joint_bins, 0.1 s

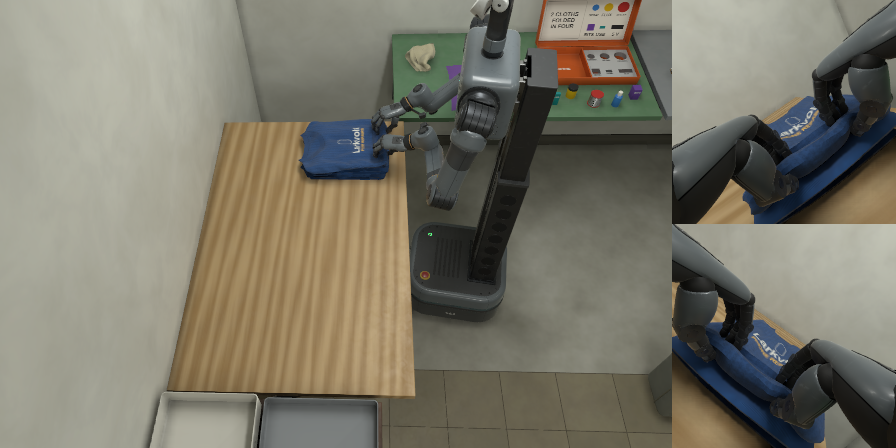R joints -23 43 -34 104 -48 -7 82, 407 -172 72, 31 23 -92, 88 30 37, 25, tips 16 26 124, 25 65 126, 6 70 125, -14 68 122. L joints 12 21 -83 93 -47 -72 107, 384 -60 72, 37 -11 -92, -93 -4 -36, 25, tips 17 -26 123, 25 -67 127, 6 -67 125, -15 -70 123. Torso joints 817. Base. Camera 187 1486 1758, 15 -56 -81, -98 -20 -5

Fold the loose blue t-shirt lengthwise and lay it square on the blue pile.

126 127 129 129 127 129 127 146 128 128 128 128 128 128 128 128 128 128 127 128 127 128 128 129 127 127 127 145 128 127 128 128 127 127 128 128 128 128 128 128 128 128 128 128
